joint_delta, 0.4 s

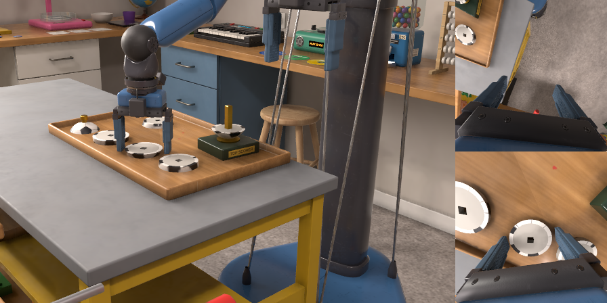R joints -3 16 58 0 -74 -27, 509 -194 24, 0 0 -100, -50 87 0, 94. L joints 1 26 89 0 -115 -1, 576 223 276, 0 0 -100, 0 100 0, 94. Torso joints 805. Base. Camera 1324 651 426, -75 -57 -34, -61 79 1

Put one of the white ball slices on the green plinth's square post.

R500501498500500500482 B500500500
